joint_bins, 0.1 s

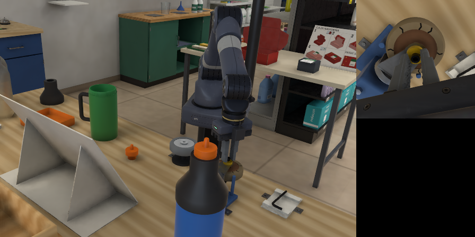R joints -17 54 54 0 72 156, 621 173 913, -1 0 -100, -65 76 0, 18. Torso joints 478. Base. Camera 1564 264 1438, -88 -24 -40, -28 96 5

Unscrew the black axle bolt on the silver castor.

128 128 128 128 128 133 41 128 128 128 128
